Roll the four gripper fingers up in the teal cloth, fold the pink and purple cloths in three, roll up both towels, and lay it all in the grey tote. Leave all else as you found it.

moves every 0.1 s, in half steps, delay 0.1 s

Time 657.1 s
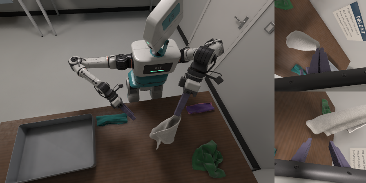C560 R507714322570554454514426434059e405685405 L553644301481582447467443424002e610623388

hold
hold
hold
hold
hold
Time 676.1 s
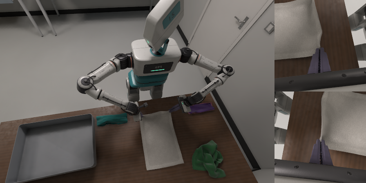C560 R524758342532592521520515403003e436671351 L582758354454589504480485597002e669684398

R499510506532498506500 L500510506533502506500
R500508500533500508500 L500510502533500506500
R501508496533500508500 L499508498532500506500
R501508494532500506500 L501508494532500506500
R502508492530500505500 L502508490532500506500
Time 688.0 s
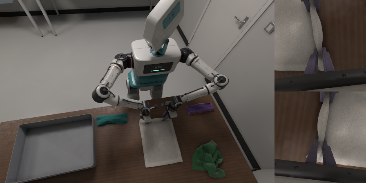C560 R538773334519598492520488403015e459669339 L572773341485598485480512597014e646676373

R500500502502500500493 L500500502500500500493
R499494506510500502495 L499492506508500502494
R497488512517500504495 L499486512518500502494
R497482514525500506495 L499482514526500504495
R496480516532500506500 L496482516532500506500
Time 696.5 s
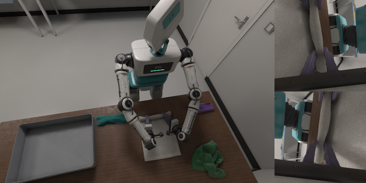C560 R536768341500554584511583446024e492700337 L570768349466554577489416554031e615703363

R504500483471500493510e450448485 L505504481471500493503e555452502
R503502480469500492500e450444487 L505504479468498494500e554450505
R503502480468500494503 L505502479468498494504
R503500480470500495500 L505500481470500495500
R504500483475500494504 L502502484472500495504
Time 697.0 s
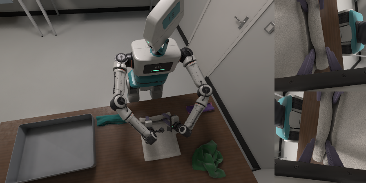C560 R537768337503575566516565425037e480687335 L571768344470575559485435574037e628692364

R504500484477500494500 L502500484474500496500
R504500484477502494503 L504500484476500496503
R504500484477502494500 L504500484476500496500
R503500486479500495500 L501500486479500495500
R500500492486500497500 L500498492486500497500
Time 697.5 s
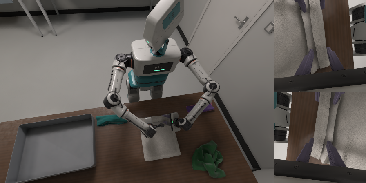C560 R538768332508588548518546413044e472681335 L572768340474588540482455587044e636685366

L500500498
hold
hold
hold
R496490501496500501500e493482502 L505490503496500499500e507480504
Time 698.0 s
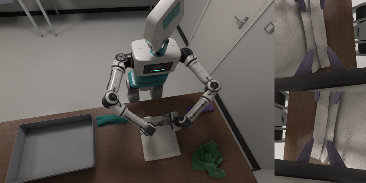C560 R538768332509588546518544412044e471680335 L572768339474589539482456588044e636684367

R489482503490500499500e480468505 L509482506492500498500e522470510
R488478505486500497500 L508478508486498497500
R492482506484500496500 L504482509484500496500
R495486505483500496500 L502484509482500498500
R497488505479500495500 L502488507480500497500
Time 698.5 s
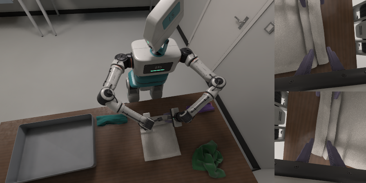C560 R536763333511594534519531407044e464672337 L573763341477594526480469593044e643676371

R496488507475500494500 L500488506474500498500
R498488508473500491500 L498488508470500497500
R498490508469500490500 L498490508468500496500
R500492508468500490500e473464518 L498492508468500498500e517462523
R501494504481500493500e484474513 L497496505480500499500e509476513
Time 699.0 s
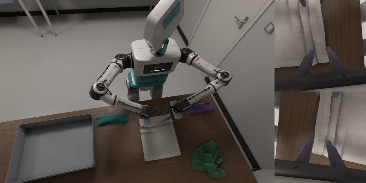C560 R535761335519598507520503402044e455663342 L573761343480598499480497598044e649667377

R500498502495500497500
R500502500 L500502500500500500500
L500500500
hold
hold
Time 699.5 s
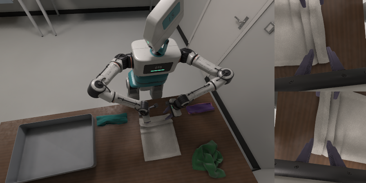C560 R535760336521598504520500402044e454662343 L573760344480598496480500598044e649667377

hold
R490512506495500505500 L506512508498500493500
R481524512489500510496 L514524518495500488496
R479526511487500509500 L516526518493500488500
R481524510490500508494e507506496 L513526514493500488494
R488524507492500506500e504518493 L508524510494500490500
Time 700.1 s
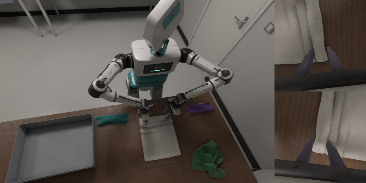C560 R531765338515599497521494402044e456662342 L576765347487599491480506598038e647666376

R493524504495500505500e502524492 L504524507498500493500
R495524503e501526494 L503526505
R498526501498502501500e500526494 L501524502498498500500
R500522500 L500520500
R500514500 L500516500
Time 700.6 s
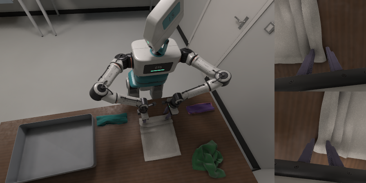C560 R530772339512599493520491402038e457668340 L577772348492599489479509597038e645669374

R500508500
R500504500500500500495 L500504500500500500495
hold
R500502500498500500490 L502502500498502500490
hold
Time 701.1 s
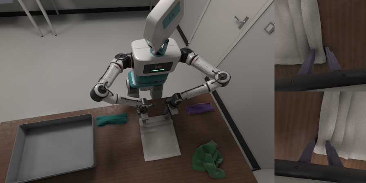C560 R530773338512599492520490403028e457669340 L577773348492599488479510597028e645669373

R500502500496500499492 L500504502496500499492
R500502500496498499500 L500504500496498499500
R500502502496500499495 L500502500496500499495
R500502500494500499500 L502502500494500499500
R498504500490500498495 L502504500490500498493
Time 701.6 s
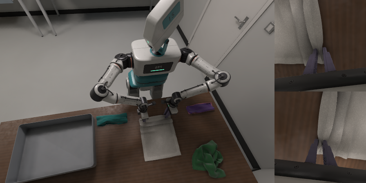C560 R530773338513598488520485403016e457669340 L577773348493598484480515597017e645669373

R498502501490500498500 L502504500490500498500
R498502501492500498495 L502504500490500498495
R498502500494500499500 L502502499
R498504501496500501500 L502504499496500499500
R498504501498500501500
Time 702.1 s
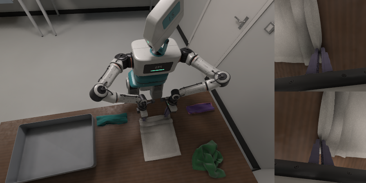C560 R530773338515597480520477405006e456670340 L576772348494597476480522595008e645669373

R498502501498500500500 L502504499499500498500
L502504499
hold
hold
R499496504501500502500 L501498504e500492500
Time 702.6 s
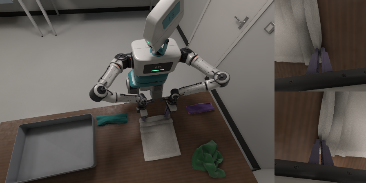C560 R530773339516596479520476405006e456670340 L576772348495597475481524595008e644669373

R498488510504500501500 L499490510502500500500e501486504
R496484516504500501500 L498486518506500501500e503486505
R495484519506500501500 L497484522506498501500
R494484525506500501500 L496484526506498501500
R492486531508500502500 L494486532508500502500
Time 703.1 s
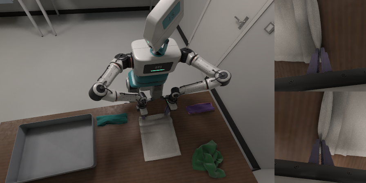C560 R529769342515597482520480404006e454667341 L576769352494597478480521596006e645666374

R493486535510500502500 L493486535510500502500
R493488535510500502500 L493488537510500502500
R493492535512500503500 L493492535512500501500
R494494533516500504500 L494494533516500502500
R495496530517500504500 L493496527519500505500
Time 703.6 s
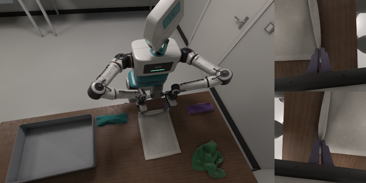C560 R527766352512599492520489403006e453665342 L574766362492599487479511597006e646665375

R497496522520500503500e499494504 L495496521519500505500
R497496512522500503500 L499496514522500503500e505500503
R497496505523500506500 L499496506524500504500
R500496500525500506490 L500494498525500506500
R501494496528500505500 L501494496527500507500
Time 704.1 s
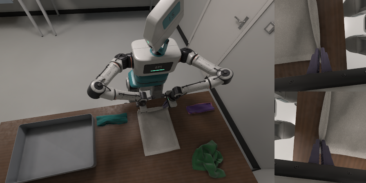C560 R526765356508599512520510403006e454665342 L573765366488599508479490597006e648666376

R501494494528500505500 L501494494528500505500
R501494494527500507500 L502496492528500505500
R502496492529500507500 L502496492528500505500
R502496490530500505500 L502496492530500505500
R501498490530500505500 L502498490530500505500
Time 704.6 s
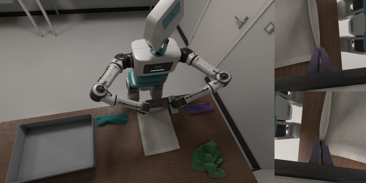C560 R527763354503593538519536409004e457672339 L574763364483593533481464591006e647674374

R501500488531500508500 L501500486529500507500
R504502484533500508500 L504502484531500508500e470532478
R504502483533500506500 L504502483533500506500
R502504482532500506500 L502504482532500506500
R502506484529500507500e549534492 L502506484528500505500
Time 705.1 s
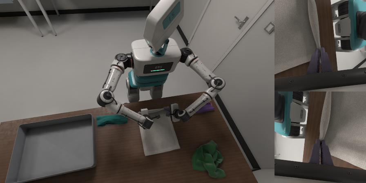C560 R527763350498577564516563424004e468682336 L574763360477577560484437576006e639684368

R504506484525500506500 L504506484526500504500
R504508484521500505500 L504508484524500504500
R503510486521500505500 L504510484519500505500
R501512486519500505500 L503514486517500504500
R501516486517500504500 L503516486518500502500
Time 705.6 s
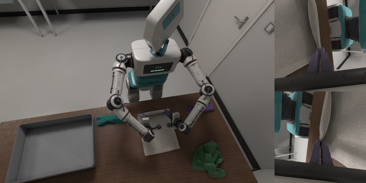C560 R528765346494560580512580441004e481693335 L575765356473560575488421559006e627696364

R503516488516500504500 L501516488516500502500
hold
R500502498
R500500500500500500500 L502500500
hold
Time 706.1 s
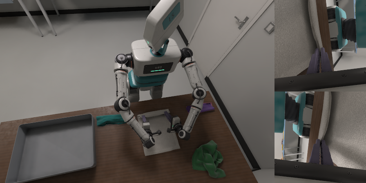C560 R529768344493553584511584447004e488698336 L576768354472553580489415552006e620701363

hold
hold
hold
R499502504 L499502504
R498504508 L498504508502500500500
R498504510 L498504508
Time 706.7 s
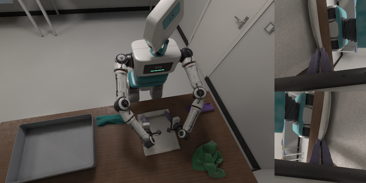C560 R529768344493553584511585448004e487699336 L576768354473553580489415552006e621701363

R498504510 L498504508
R498504508 L498506510
R498506508 L498506510
R499504506
hold
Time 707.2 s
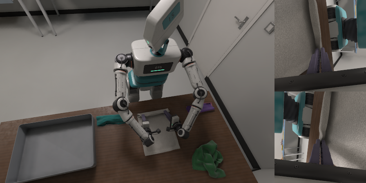C560 R528769347493553585511585448004e485699336 L575769357473552581489415552006e622701364

hold
R500488502504500501500 L501490502502500500500
R500476502506500501500 L501478504504500501500e503486497
R500478502506500501500 L500478502504500501500
R500486502 L498486501504500501500
